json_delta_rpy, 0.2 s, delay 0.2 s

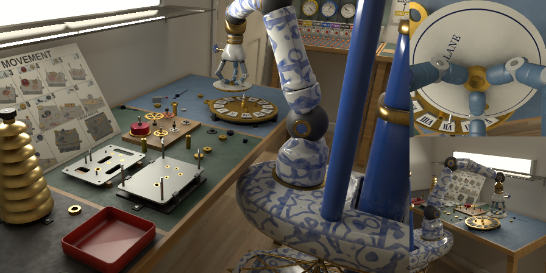R 404 -267 867, 0 0 -100, -72 -70 0, 21, tips 0 -19 132, 16 9 132, -17 9 132. Base. Camera -139 982 1269, 42 -81 -41, -88 -47 2

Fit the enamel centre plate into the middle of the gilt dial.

{"arm": {"position": {"x": -23.5, "y": 20.0, "z": 12.8}, "rotation": {"roll": -0.2, "pitch": -0.1, "yaw": -14.2}, "grip": 0.05}}
